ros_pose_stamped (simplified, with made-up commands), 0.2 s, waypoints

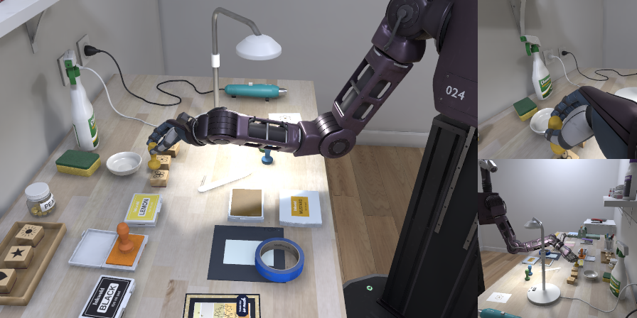R 469 -540 105, 70 -37 -62, -40 -91 9, 18, tips 13 25 104, 18 54 105, 3 56 106, -11 49 102, -23 51 92. Camera 882 260 672, -54 -63 -57, -76 65 0
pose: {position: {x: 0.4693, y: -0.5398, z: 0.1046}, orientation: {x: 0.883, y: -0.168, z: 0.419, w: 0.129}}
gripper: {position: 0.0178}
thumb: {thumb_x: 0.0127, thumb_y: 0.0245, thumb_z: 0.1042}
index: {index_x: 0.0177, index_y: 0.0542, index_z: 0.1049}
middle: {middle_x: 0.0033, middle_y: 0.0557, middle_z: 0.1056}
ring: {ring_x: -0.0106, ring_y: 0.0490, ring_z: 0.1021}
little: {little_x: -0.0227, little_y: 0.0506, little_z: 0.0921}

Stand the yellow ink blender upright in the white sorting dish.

pose: {position: {x: 0.4888, y: -0.5883, z: 0.1088}, orientation: {x: 0.866, y: -0.235, z: 0.409, w: 0.166}}
gripper: {position: 0.0031}
thumb: {thumb_x: 0.0128, thumb_y: 0.0310, thumb_z: 0.1025}
index: {index_x: 0.0179, index_y: 0.0505, index_z: 0.1040}
middle: {middle_x: 0.0035, middle_y: 0.0521, middle_z: 0.1046}
little: {little_x: -0.0226, little_y: 0.0506, little_z: 0.0921}
